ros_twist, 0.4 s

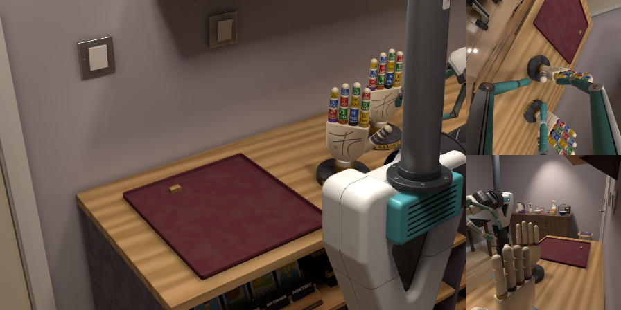R 399 -482 224, 55 30 -78, 83 -8 56, 64, tips 0 -38 199, 33 19 199, -33 20 199. Base. Camera -454 647 873, 71 -51 -49, -58 -81 -1

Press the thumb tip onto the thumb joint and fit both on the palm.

finished: true
